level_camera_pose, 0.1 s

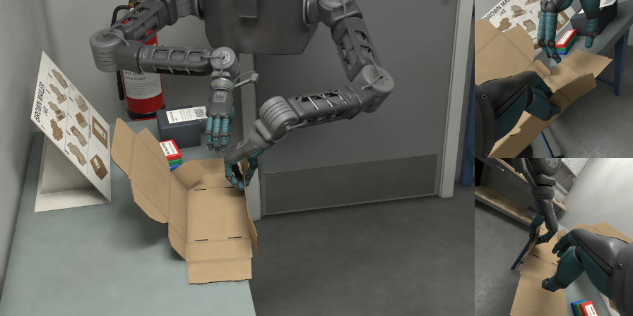R -88 990 1757, -5 96 -27, -14 -28 -95, 63, tips 15 8 125, 21 86 125, 4 85 125, -13 86 121. L -41 1039 1643, 3 100 0, 98 -3 -18, 0, tips 17 -39 124, 21 -51 126, 4 -49 125, -12 -45 120. Base. Camera 1897, -3 51 86, 100 5 0
R478748689495596473486472405063t500500500i500500500m500500500r500500500 L490760661503600500598497482000t500500500i500500500m500500500r500500500 B500500500

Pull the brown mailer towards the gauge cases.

L490760661503600499597497477000t502462478i497527485m500508495r500502499
